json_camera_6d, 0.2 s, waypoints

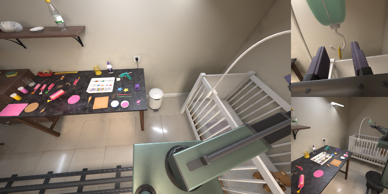R 873 -123 571, -8 -88 47, 100 -6 5, 42. Base. Camera 873, 0 -62 -78
{"arm": {"position": [0.873, -0.123, 0.571], "rotation": [0.014, -0.470, -0.883, 0.997, -0.060, 0.049], "gripper": 0.042}, "base": [0.000, 0.000, 0.000]}

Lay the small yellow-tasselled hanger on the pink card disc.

{"arm": {"position": [0.873, -0.123, 0.571], "rotation": [0.015, -0.469, -0.883, 0.997, -0.060, 0.049], "gripper": 0.046}, "base": [0.000, 0.000, 0.000]}
